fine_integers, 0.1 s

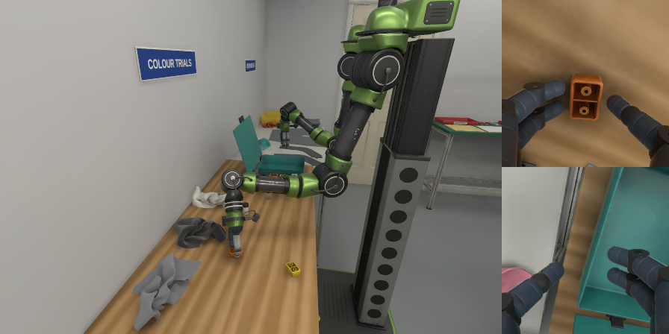R 406 -440 1002, 0 -1 -100, -35 94 -1, 42, tips 0 -30 145, 12 30 147, -12 29 147. L 479 430 888, 0 0 -100, -39 92 0, 41, tips 0 30 146, 12 -28 147, -12 -28 147. Base. Camera 270 1124 1494, 20 -90 -38, -98 -21 0
40621,-43956,100198,5629,-30880,93,4188,0,-2978,14526,1152,2977,14696,-1151,2863,14653,47862,42973,88757,6197,-30790,3,4104,0,2993,14560,1151,-2793,14714,-1152,-2848,14680,0,0,0

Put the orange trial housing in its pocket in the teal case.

40648,-43934,100195,5628,-30876,99,4234,0,-2947,14516,1151,2983,14684,-1151,2873,14647,47876,42991,88411,6201,-30806,-2,4089,0,2951,14555,1151,-2806,14707,-1151,-2819,14671,1,-10,-3
